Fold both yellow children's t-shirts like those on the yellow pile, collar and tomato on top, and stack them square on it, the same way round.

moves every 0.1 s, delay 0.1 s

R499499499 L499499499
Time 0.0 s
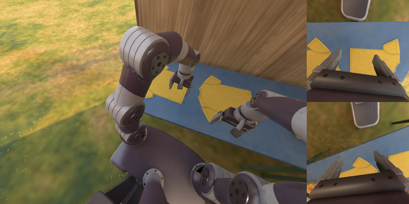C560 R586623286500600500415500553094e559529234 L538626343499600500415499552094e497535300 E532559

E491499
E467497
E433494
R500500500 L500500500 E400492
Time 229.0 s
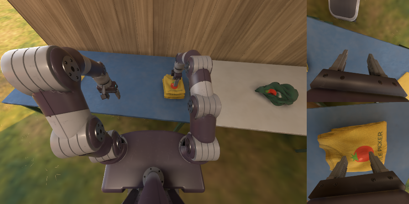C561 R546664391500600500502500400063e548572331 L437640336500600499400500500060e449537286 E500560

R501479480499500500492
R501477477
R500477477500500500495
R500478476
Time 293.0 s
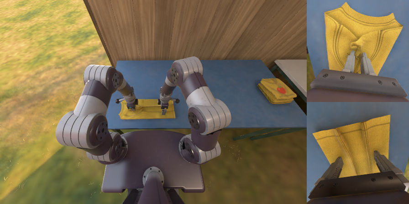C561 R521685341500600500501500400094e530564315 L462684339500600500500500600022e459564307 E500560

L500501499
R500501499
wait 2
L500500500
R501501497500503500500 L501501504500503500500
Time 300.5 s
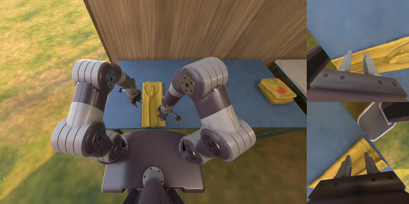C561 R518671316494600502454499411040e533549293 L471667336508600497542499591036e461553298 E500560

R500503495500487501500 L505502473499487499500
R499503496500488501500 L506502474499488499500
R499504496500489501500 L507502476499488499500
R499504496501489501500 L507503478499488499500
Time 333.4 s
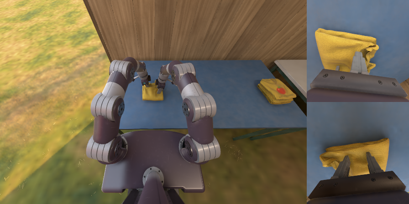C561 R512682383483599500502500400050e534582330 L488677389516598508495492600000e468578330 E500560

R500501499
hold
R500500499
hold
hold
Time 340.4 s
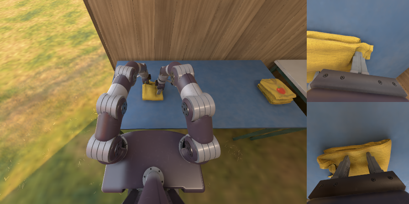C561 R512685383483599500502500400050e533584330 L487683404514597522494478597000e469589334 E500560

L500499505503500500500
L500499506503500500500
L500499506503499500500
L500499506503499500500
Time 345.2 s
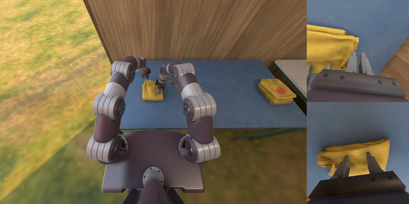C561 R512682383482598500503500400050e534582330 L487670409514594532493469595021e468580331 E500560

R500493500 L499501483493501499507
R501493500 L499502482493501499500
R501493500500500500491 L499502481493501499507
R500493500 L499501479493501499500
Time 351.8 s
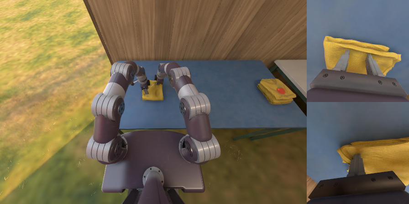C561 R511683402486597519501519402000e532591334 L486685383517599501497500600050e468582331 E500560

R501499505503501500500
R500499506503501500500
R499499506503500500500
R500499506503500500500
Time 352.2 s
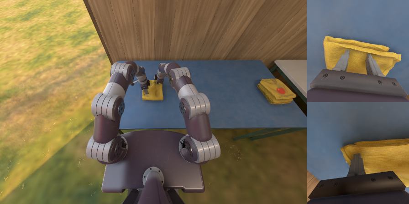C561 R511683405485596523500523403000e533591334 L486685383517599501497500600050e468582331 E500560

R500500505503501500500
R500500505503501500500
R500499505503500500500
R500498506503500500500
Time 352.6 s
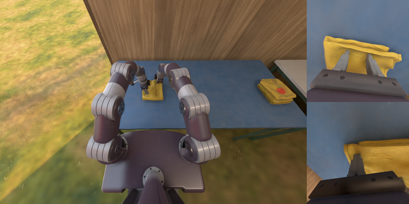C561 R511683408486595527499527404000e532592334 L486685383517599501497500600050e468582331 E500560

R500499506503500500500
R500499506503500500500
R501499505503501500500
R501500505504501500500
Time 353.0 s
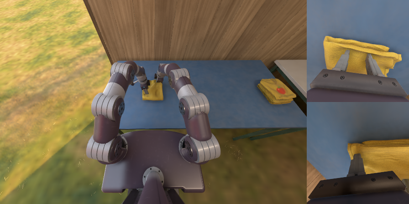C561 R511683411486594531499531405000e532593334 L486685383517599501497500600050e468582331 E500560

R500500506504500500500
R500499506504500500500
R500499506503501500500
R500499506503501500500
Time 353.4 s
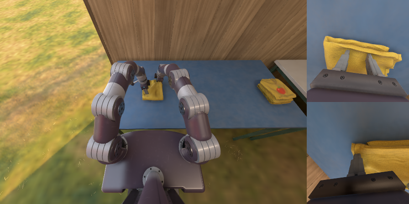C561 R511683413486592536498536407000e532594334 L486685383517599501497500600050e468582331 E500560

R500499506504501500500
R500498506504500500500
R500497505504500500500
R500497505504501501500
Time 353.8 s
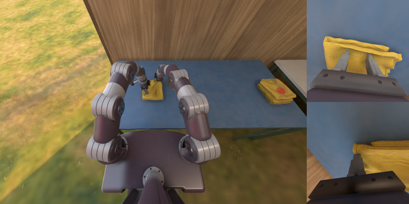C561 R511683416486590542497542409000e532595334 L486685383517599501497500600050e468582331 E500560

R500496504503501501500
R501495503502500500500
R500494503502500500500
R500494502502500500500
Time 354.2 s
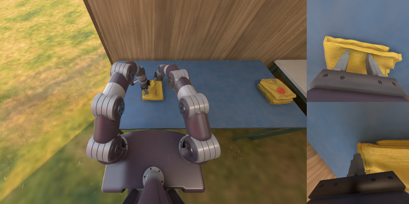C561 R511682418486588545497545411000e532594334 L486685383517599501497500600050e468582331 E500560

R500493501
R500493499
R500494499
R500494499499500500500
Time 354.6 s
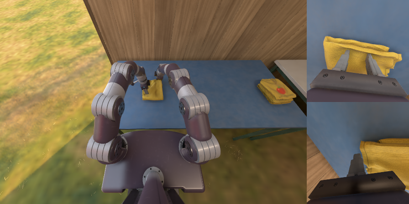C561 R511679419486588546497546411000e532593334 L486685383517599501497500600050e468582331 E500560

R500494499
R500493498499500500500
R500493498
R500494498499500500500
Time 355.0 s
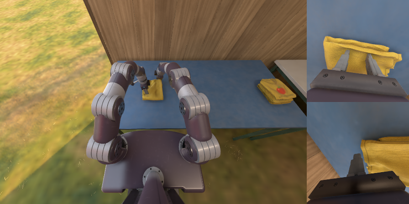C561 R511677419486588545497545411000e532591334 L486685383517599501497500600050e468582331 E500560

R501494498
R501493498
R500493498499500500500
R500494498
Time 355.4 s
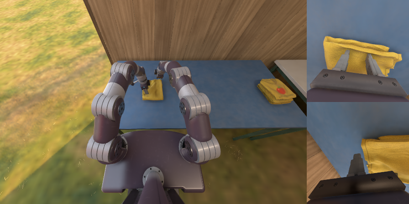C561 R511674418486589544497544410000e533589333 L486685383517599501497500600050e468582331 E500560

R500494498
R500494497499500500500
R500494497
R500494497
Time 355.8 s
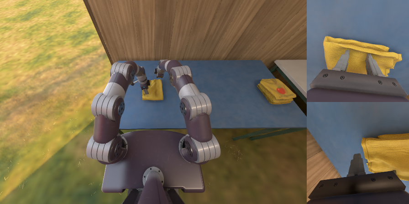C561 R511672417486589542497542410000e533587333 L486685383517599501497500600050e468582331 E500560

R500494496
R500494496
R500496498499500500500
hold
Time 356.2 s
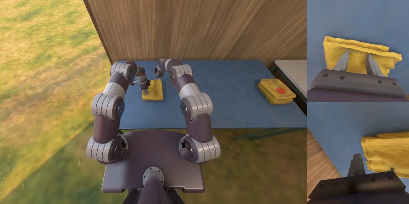C561 R511670416486589542497542409000e533585332 L486685383517599501497500600050e468582331 E500560

hold
hold
R500499496499499500510
R500499492497499500509
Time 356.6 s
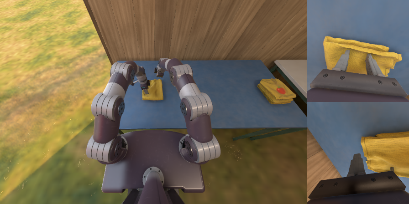C561 R511670416486590541497541409000e533585332 L486685383517599501497500600050e468582331 E500560

R501499490496499500500
R501500488495499501506
R501501486494499501500
R500501485494499500512
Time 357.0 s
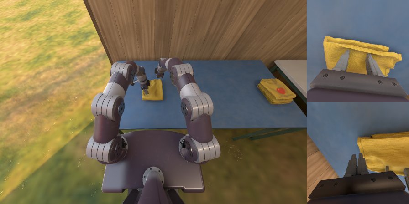C561 R511670412484592535498535406014e533584332 L486685383517599501497500600050e468582331 E500560

R500500484493499500500
R501500483493499501507
R501501481493499501500
R501502480492498501507
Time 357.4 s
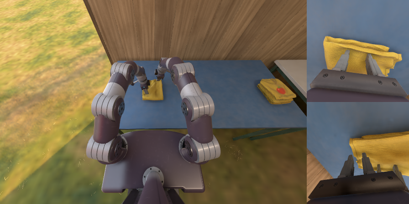C561 R512671405483595526499526403027e534581331 L486685383517599501497500600050e468582331 E500560

R501502479492498501500
R501502477492499500506
R501503475493499500500
R501504473493499500507
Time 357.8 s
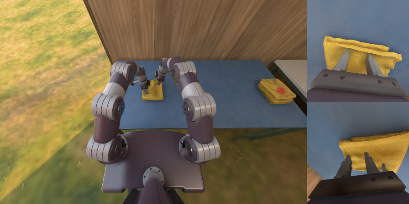C561 R512672396482597514501515401040e534579329 L486685383517599501497500600050e468582331 E500560

R501506474493499500500
R501507478493498499503
R501508483494498499500
R501510489495499500500
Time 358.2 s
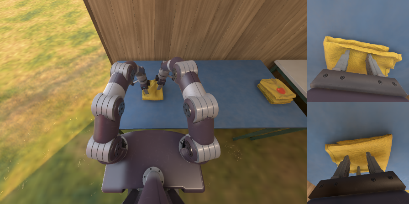C561 R512675386483598504503505400050e534578329 L486685383517599501497500600050e468582331 E500560

R500512494
R500514496498500500500
R500514496
R500512498
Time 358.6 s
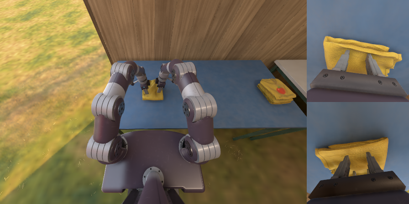C561 R512681383483599500504500400050e534582330 L486685383517599501497500600050e468582331 E500560

R500507499
hold
hold
hold
hold
